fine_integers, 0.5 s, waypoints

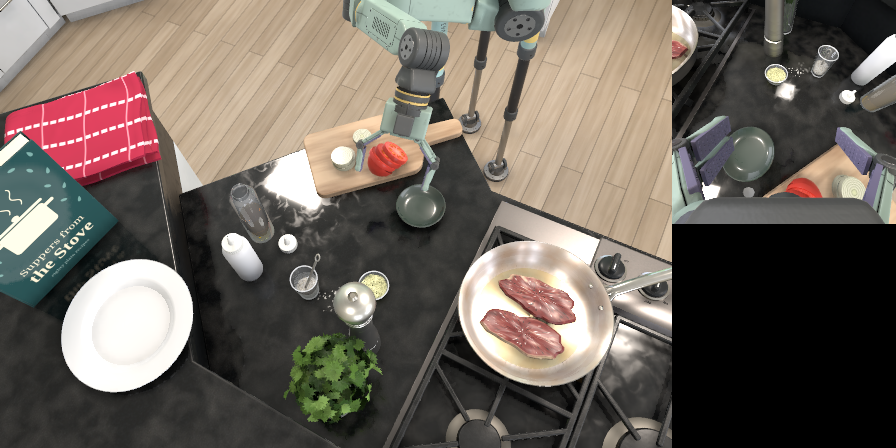R 587 -428 1049, 51 -43 -74, -54 -84 11, 120. Camera 1109 -580 1980, -45 2 -90, 27 96 -11
58664,-42808,104915,25884,-6966,9334,11992

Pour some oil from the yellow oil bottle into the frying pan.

53819,-54150,105055,23391,-8626,11570,11997
